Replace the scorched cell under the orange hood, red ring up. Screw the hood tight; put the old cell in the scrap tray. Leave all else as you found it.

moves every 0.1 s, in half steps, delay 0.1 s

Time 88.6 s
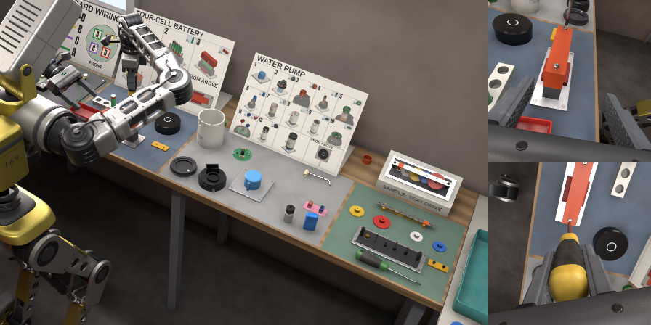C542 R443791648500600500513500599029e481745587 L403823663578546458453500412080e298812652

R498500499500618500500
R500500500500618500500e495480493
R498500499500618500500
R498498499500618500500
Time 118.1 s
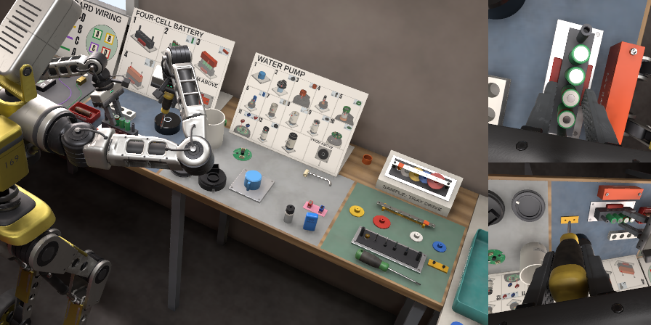C542 R473778611486594531404480518029e497758531 L428836656530594484453500412030e342802667

L499418483500500500508
L495434459
L492456435500500500514
L490474413
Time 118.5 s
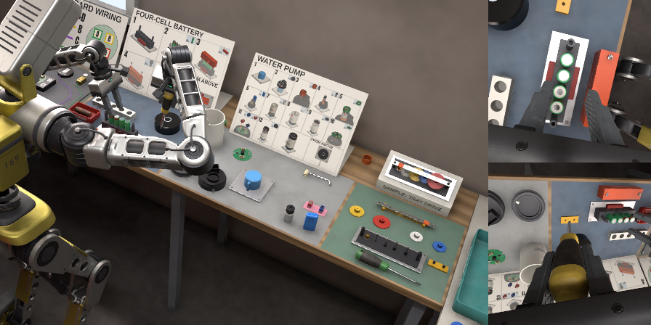C542 R473778611486594531404480518029e497758531 L428822652530594484453500412038e345797669

L491490424
L495498462
hold
hold
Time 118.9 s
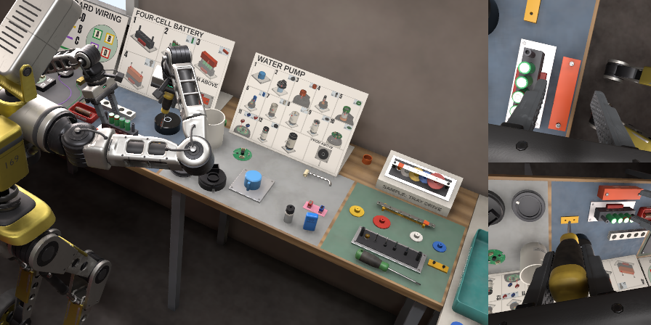C542 R473778611486594531404479518029e497758531 L426818638531594484453501412052e348798668

hold
L500546500500500500496
L500588500500500500494e476546482
L500598500
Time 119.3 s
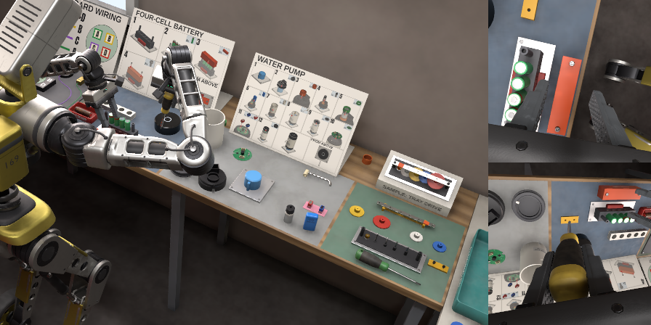C542 R473778611486594531404480518029e497758531 L426825638530594484453500412046e347799668

L500588500
L499574502
L500558500
L500534500
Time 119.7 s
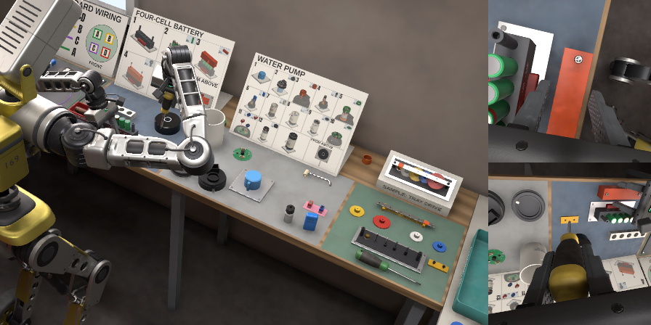C542 R473778611486594531404479518029e497758531 L426843638530594484453500412046e342808664

hold
hold
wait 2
L500500500500500500460
L500500500500500500460
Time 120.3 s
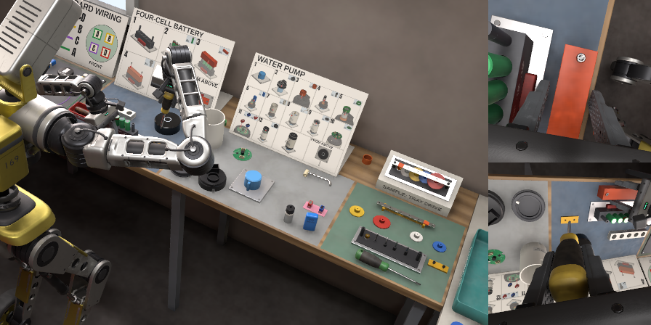C542 R473778611486594531404480518029e497758531 L426846638530594484453500412046e341809663

L500500500500500500466
hold
L500492500
L500454500
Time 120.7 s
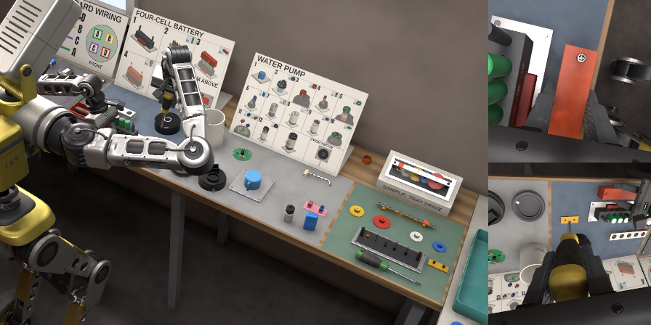C542 R473778611486594531404480518029e497758531 L426846638530594484453500412031e341809663

L500412500
L502396501
L507404511
L523440541
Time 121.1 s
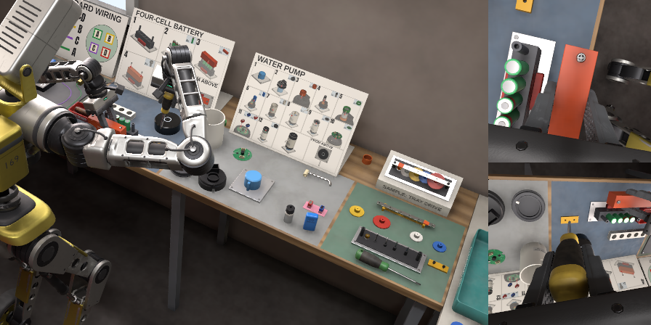C542 R473778611486594531404480518029e497758531 L427827638531594484453501412031e345803666

L537476568
L536506566
L526520550
L512518526
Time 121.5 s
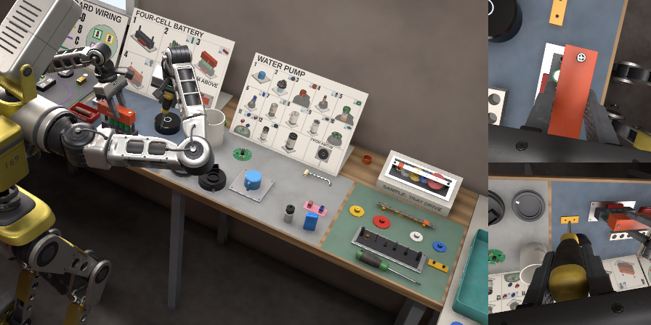C542 R473778611486594531404480518029e497758531 L433824651530594484453500412031e349797668

hold
hold
L500500500
L500502500
L500514500
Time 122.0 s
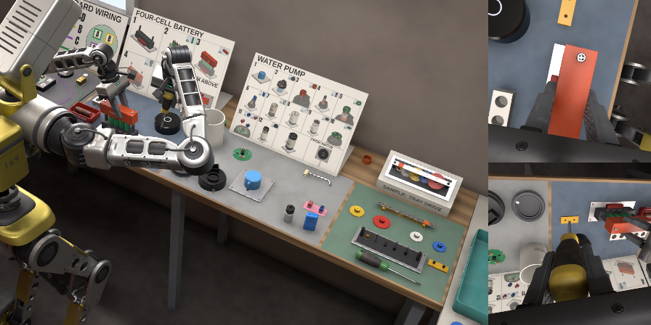C542 R473778611486594531404480518029e497758531 L434825653530594484453500412031e350797668

L501530498
L500540500e496524489
L500540500
L498530499
